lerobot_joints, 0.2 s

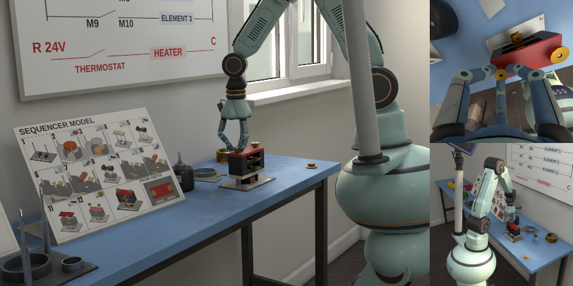R joints -24 14 124 -6 35 171, 344 161 129, 1 0 -100, -79 -62 -1, 21, tips 0 -18 146, 15 9 146, -17 9 146. Torso joints 279. Base. Camera -562 1434 445, 60 -77 -19, -79 -61 -4
{"j1.pos": -24.4, "j2.pos": 13.9, "j3.pos": 123.7, "j4.pos": -5.7, "j5.pos": 34.9, "j6.pos": 170.7, "grip.pos": 15, "thumb_x.pos": 0.0, "thumb_y.pos": -18.3, "thumb_z.pos": 145.9, "index_x.pos": 15.0, "index_y.pos": 8.7, "index_z.pos": 146.2, "middle_x.pos": -17.4, "middle_y.pos": 8.7, "middle_z.pos": 145.8, "t1.pos": 278.6, "forward.pos": 0.0, "left.pos": 0.0, "turn_left.pos": 0.0}

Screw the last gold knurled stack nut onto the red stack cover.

{"j1.pos": -24.8, "j2.pos": 14.0, "j3.pos": 123.7, "j4.pos": -6.4, "j5.pos": 35.3, "j6.pos": 168.0, "grip.pos": 4, "thumb_x.pos": 0.0, "thumb_y.pos": -16.3, "thumb_z.pos": 144.9, "index_x.pos": 12.0, "index_y.pos": 7.7, "index_z.pos": 145.2, "middle_x.pos": -14.4, "middle_y.pos": 7.7, "middle_z.pos": 144.8, "t1.pos": 278.6, "forward.pos": 0.0, "left.pos": 0.0, "turn_left.pos": 0.0}
